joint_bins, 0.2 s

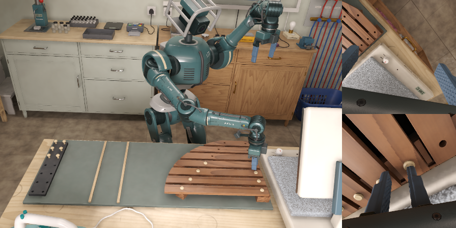R joints 75 6 -62 45 61 -88 2, 635 -80 72, 13 8 -99, -52 85 1, 24. L joints 152 19 -122 75 -35 102 -135, 411 117 452, 1 0 -100, 0 100 0, 110. Torso joints 407. Base. Camera 1175 -984 952, -66 52 -55, 59 81 5

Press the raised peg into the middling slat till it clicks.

136 135 124 141 137 119 136 57 130 129 128 132 128 127 130 255 129 128 128 128
